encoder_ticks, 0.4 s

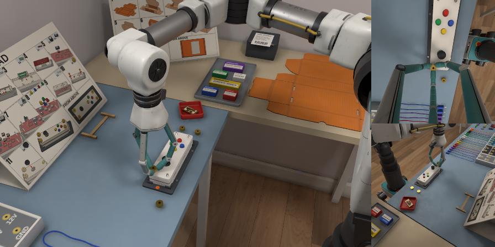R joints 103 20 -97 92 -85 85 94, 511 43 852, 0 0 -100, -92 38 0, 12, tips 0 -11 199, 11 6 199, -11 7 199. Torso joints 256. Base. Camera 197 564 1470, 31 -72 -62, -92 -40 1
3215,2273,944,3095,1080,3011,3120,12,0,-11,199,11,6,199,-11,7,199,256,0,0,2048

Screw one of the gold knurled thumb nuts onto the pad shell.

3236,2271,919,3098,1096,2991,3882,0,0,-4,197,0,3,196,-2,-1,195,255,0,0,2048
